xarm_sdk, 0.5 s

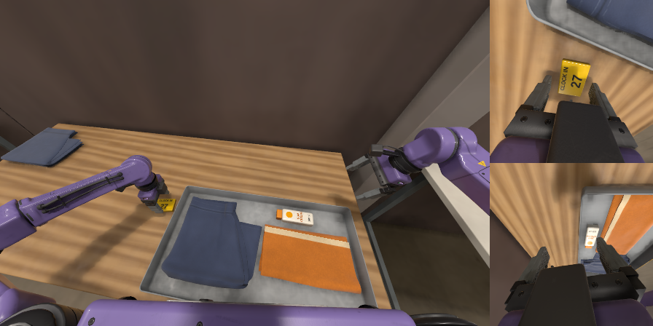R 439 -353 206, 16 34 -93, -98 0 -17, 94. L 440 350 40, 0 0 -100, -100 -5 0, 75. Base. Camera 128 2 645, 66 2 -75, 3 -100 0
right.set_servo_cartesian([439.0, -352.9, 206.4, -169.4, 19.4, -86.1])
right.set_gripper_position(850)
left.set_servo_cartesian([440.5, 349.5, 39.6, 179.9, 0.2, -87.2])
left.set_gripper_position(675)
base.move(0.0, 0.0, 0.0)

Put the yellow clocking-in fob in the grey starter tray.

right.set_servo_cartesian([438.9, -353.0, 206.5, -169.4, 19.5, -86.1])
left.set_servo_cartesian([439.1, 348.1, 16.0, 180.0, 0.2, -87.7])
